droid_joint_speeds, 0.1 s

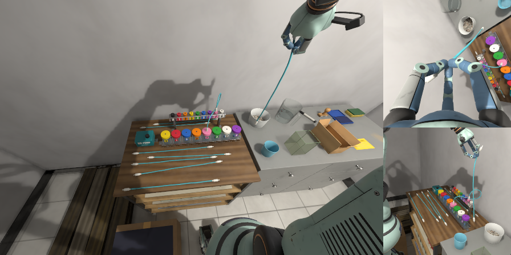R joints 16 -1 82 -15 57 -119, 509 -200 1387, 50 -39 -77, -15 83 -53, 2, tips 0 -6 145, 9 5 144, -7 8 145. Torso joints 304. Base. Head -6 50. Camera 46 202 1552, 64 -7 -77, -11 -99 0

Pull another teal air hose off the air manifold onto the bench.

[-0.13, -0.69, 0.86, -0.43, -0.05, -0.51, 1.00, 0.000, 0.000, 0.000, 0.000, 0.000, 0.000, 0.000, 0.000, 0.000, 0.000, 0.000, 0.000, 0.00, 0.00, 0.00]
